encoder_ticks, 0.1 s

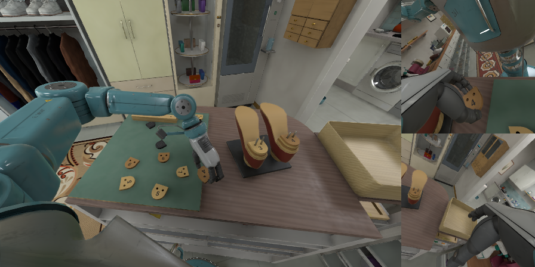R joints 144 75 -95 108 95 -94 34, 420 -379 403, 0 0 -100, 100 0 0, 96, tips 15 -12 123, 21 106 124, 4 106 125. L joints 86 52 -90 115 110 -62 -56, 361 133 92, 0 0 -100, 35 94 0, 48, tips 15 -14 124, 24 -76 125, 7 -77 125. Torso joints 333. Base. Head 27 45. Camera 132 37 512, 64 32 -70, 45 -89 0
3685,2896,970,3277,3123,973,2431,96,15,-12,123,21,106,124,4,106,125,3022,2641,1026,3362,3302,1345,1416,48,15,-14,124,24,-76,125,7,-77,125,333,0,0,2048,2350,2555

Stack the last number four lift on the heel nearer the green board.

3685,2896,970,3277,3123,973,2431,96,15,-12,123,21,106,124,4,106,125,3041,2664,1022,3415,3208,1429,1651,33,16,-24,123,24,-70,124,6,-72,124,333,0,0,2048,2349,2555
